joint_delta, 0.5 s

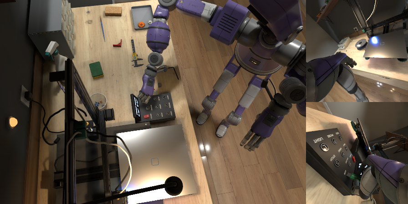R joints -21 100 19 112 4 -15 50, 525 -382 71, 47 -29 -83, 73 66 19, 6, tips 19 32 107, 18 60 108, 7 44 65, -10 42 58. L joints 137 46 -77 117 -102 95 -111, 494 126 334, 0 0 -100, -100 0 0, 96, tips 15 12 123, 21 -106 124, 4 -106 125, -13 -107 122. Torso joints 396. Camera 953 -18 1179, -37 -24 -90, -59 81 2

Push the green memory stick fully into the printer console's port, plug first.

R350465610568230343591494t500503499i501494497m500500499r500501499
